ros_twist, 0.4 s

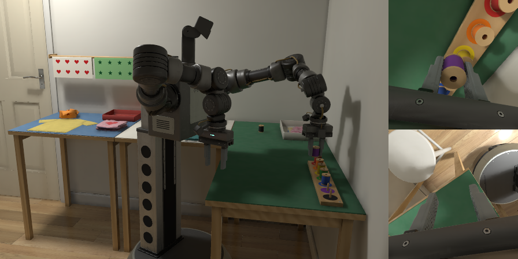R 388 -326 908, 0 0 -100, -100 0 0, 51. L 601 135 863, 0 0 -100, 79 61 0, 31. Base. Camera 977 -1354 1332, -53 81 -25, 83 55 1

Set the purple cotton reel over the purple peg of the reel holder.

right_twist: {linear: {x: 0.001, y: 0.001, z: -0.001}, angular: {x: 0.00, y: 0.00, z: 0.00}}
right_gripper: {position: 0.051}
left_twist: {linear: {x: 0.000, y: 0.000, z: 0.000}, angular: {x: 0.00, y: 0.00, z: 0.00}}
left_gripper: {position: 0.022}
cmd_vel: {linear: {x: 0.000, y: 0.000}, angular: {z: -0.438}}
